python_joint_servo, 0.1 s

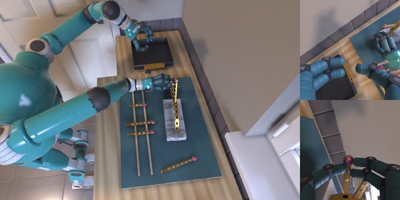R joints 127 6 -122 70 23 -84 141, 694 101 109, 100 -8 3, -4 -16 99, 9, tips 0 -16 130, 12 13 130, -12 7 131. L joints 103 72 -40 109 70 -96 111, 598 227 261, 64 -1 -77, -44 -82 -36, 18, tips 0 18 130, 12 -17 131, -12 -17 131. Torso joints 396. Base. Camera 538 -531 853, 4 59 -81, 100 -10 -2
right.servo_j([2.224, 0.112, -2.126, 1.220, 0.404, -1.458, 2.465])
right.gripper.move(0.009)
right.move_thumb(0.000, -0.016, 0.130)
right.move_index(0.012, 0.013, 0.130)
right.move_middle(-0.012, 0.007, 0.131)
left.servo_j([1.794, 1.259, -0.701, 1.902, 1.228, -1.668, 1.935])
left.gripper.move(0.018)
left.move_thumb(0.000, 0.018, 0.130)
left.move_index(0.012, -0.017, 0.131)
left.move_middle(-0.012, -0.017, 0.131)
torso.move(0.396)
base.move(0.000, 0.000, 0.000)

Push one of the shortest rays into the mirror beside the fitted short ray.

right.servo_j([2.225, 0.124, -2.123, 1.228, 0.404, -1.451, 2.467])
right.gripper.move(0.000)
right.move_thumb(0.000, -0.010, 0.126)
right.move_index(0.012, 0.010, 0.129)
right.move_middle(-0.012, 0.001, 0.127)
left.move_thumb(0.000, 0.019, 0.130)
left.move_middle(-0.012, -0.018, 0.131)
